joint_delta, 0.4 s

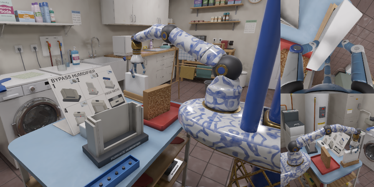R joints 12 60 -14 43 12 78 77, 665 -184 997, 0 1 -100, -15 -99 -1, 51, tips 0 -32 147, 29 18 147, -29 18 147. Torso joints 585. Base. Camera -58 785 1294, 55 -76 -34, -81 -58 -1

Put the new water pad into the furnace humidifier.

R497461497471496567508485t500518493i491487496m508488496
